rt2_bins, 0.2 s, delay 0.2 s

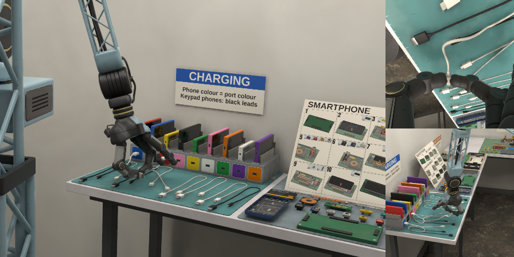R 559 -234 42, -3 -30 -95, 80 -58 15, 3, tips 0 -16 158, 30 116 164, 0 10 158, -30 113 166. Camera -938 -542 495, 97 10 -20, 12 -99 5

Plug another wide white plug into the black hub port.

0 121 131 128 129 129 75 255 128 128 128 128 128 128 128 128 128 128 128 128
